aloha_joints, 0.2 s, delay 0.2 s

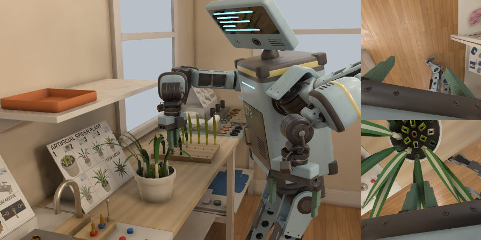R joints 106 5 -93 88 -85 88 131, 416 50 256, -1 1 -100, -75 -67 0, 15. L joints 56 133 -73 136 97 -57 45, 137 524 227, -1 2 -100, 63 -78 -2, 110. Torso joints 504. Base. Camera 517 1375 686, -9 -97 -24, -99 10 -2
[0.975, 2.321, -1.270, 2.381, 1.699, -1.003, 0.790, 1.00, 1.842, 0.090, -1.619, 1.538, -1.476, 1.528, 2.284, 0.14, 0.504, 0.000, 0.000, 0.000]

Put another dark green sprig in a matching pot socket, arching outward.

[0.975, 2.320, -1.269, 2.381, 1.699, -1.004, 0.791, 1.00, 1.841, 0.090, -1.620, 1.538, -1.479, 1.527, 2.285, 0.24, 0.504, 0.000, 0.000, 0.000]
